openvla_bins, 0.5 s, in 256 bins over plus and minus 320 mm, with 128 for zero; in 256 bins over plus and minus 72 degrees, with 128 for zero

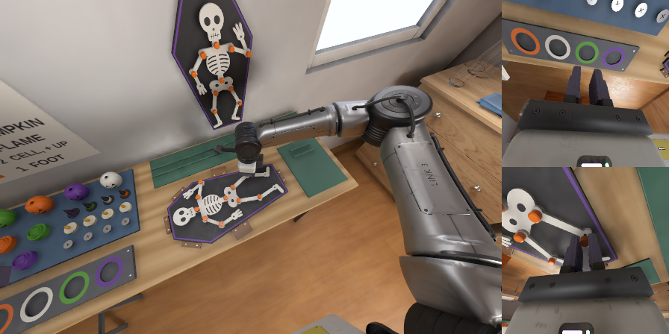R -9 14 604, 0 51 86, 10 -86 50, 13. L -519 228 335, 0 49 87, 91 -36 20, 18. Camera 582, 0 -49 -87

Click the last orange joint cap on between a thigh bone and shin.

128 130 132 128 128 128 0 128 128 128 128 128 128 48
